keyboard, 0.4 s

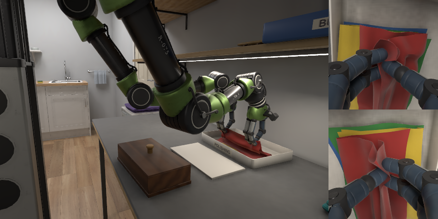R 355 277 757, -5 100 -2, -90 -5 -43, 0, tips 0 -4 144, 12 7 145, -12 6 147. L 284 277 911, -5 100 -2, 89 5 45, 0, tips 0 7 144, 12 -4 146, -12 -4 146. Base. Camera 1147, 0 20 98, 100 -1 0

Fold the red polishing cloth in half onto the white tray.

R> a3 f8 s1 j1 L> a3 f8 s1 k1 j1
